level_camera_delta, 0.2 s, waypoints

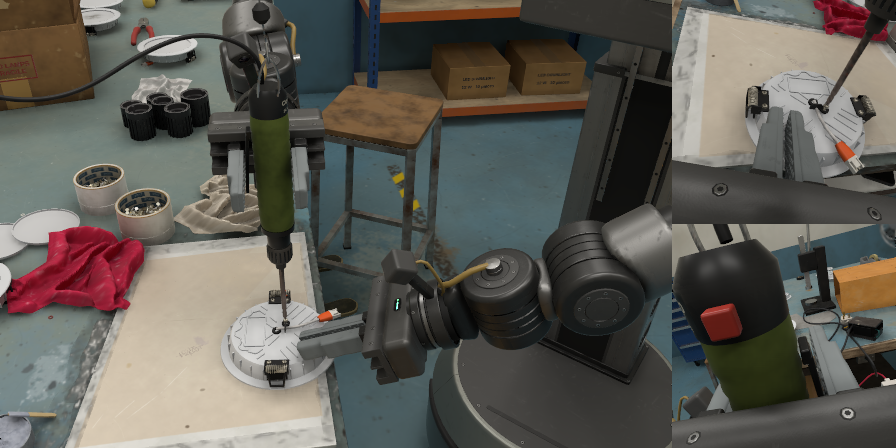R -59 311 491, 10 2 -100, -100 0 -10, 43. L -26 504 501, -90 41 13, 14 1 99, 4. Camera 1327, 0 57 82, 100 0 0

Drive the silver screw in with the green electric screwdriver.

R499507499500500500492 L500505499501501499503
